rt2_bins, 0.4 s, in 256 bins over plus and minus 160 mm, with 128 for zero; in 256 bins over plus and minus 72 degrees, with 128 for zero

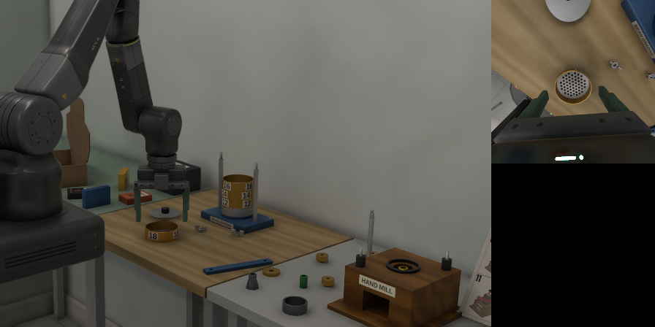R 420 22 54, 0 0 -100, 79 -62 0, 98. Base. Camera -674 -1419 658, 66 70 -25, 73 -68 3

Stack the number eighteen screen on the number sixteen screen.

0 128 128 119 128 128 128 27 128 128 128
